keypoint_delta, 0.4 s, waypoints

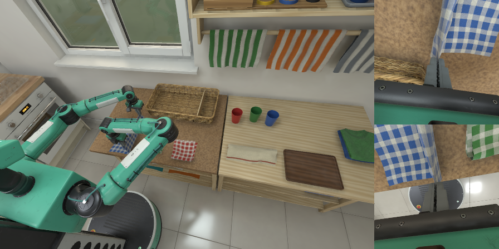R -517 926 553, 0 100 1, 97 0 -23, 2. L -453 927 807, 0 100 0, -97 0 24, 2. Base. Camera 1038, -9 80 59, 99 11 0

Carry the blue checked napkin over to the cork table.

R416556513497499500506499499 L406554518496501500505501498 B500500500
